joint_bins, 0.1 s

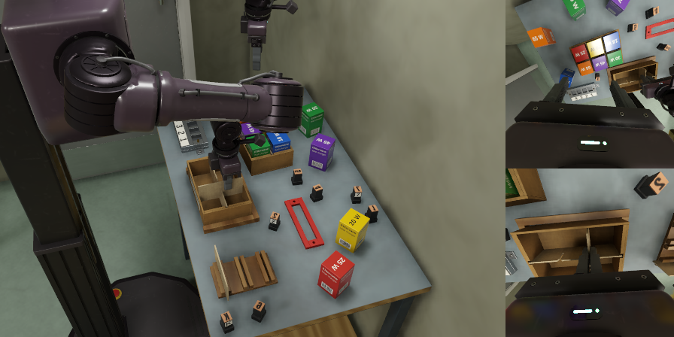R joints 76 2 -123 91 -57 -14 -1, 325 25 899, -1 0 -100, 1 -100 0, 2. L joints 119 47 -130 106 -67 14 -55, 477 253 1132, 0 -1 -100, -35 -94 1, 80. Torso joints 920. Base. Camera 120 -866 1867, 21 68 -71, 96 -29 1

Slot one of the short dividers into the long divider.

125 127 126 124 130 127 126 0 128 128 128 128 128 128 128 185 128 128 128 128
